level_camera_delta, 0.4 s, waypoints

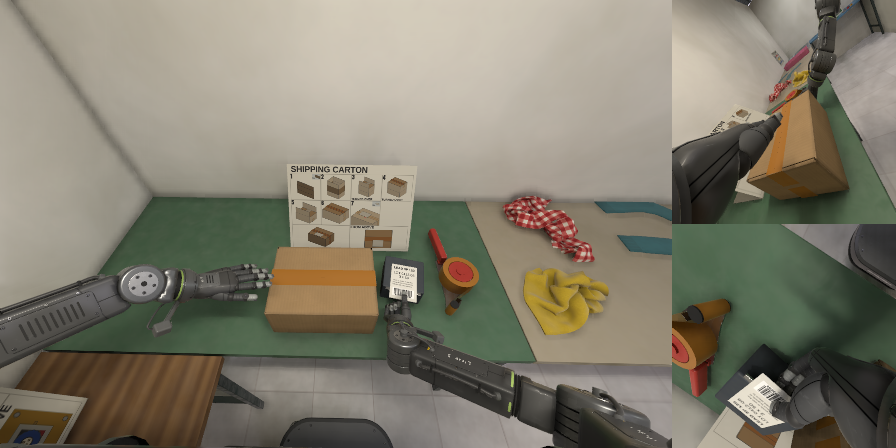R 192 684 327, 21 0 98, -1 100 0, 10, tips 12 28 104, 19 50 105, 5 51 105, -8 34 56, -18 33 50. L -226 565 260, 17 98 8, -90 19 -40, 25, tips 47 -87 62, 23 -121 81, 4 -129 85, -15 -122 81, -34 -103 72. Base. Camera 1538, 0 75 66, 100 0 0

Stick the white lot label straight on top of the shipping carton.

R500500500500500500495t500500500i499496499m500495499r500500500l500500499 L500500500500500500499i500499499r500499499l500500499 B500500500
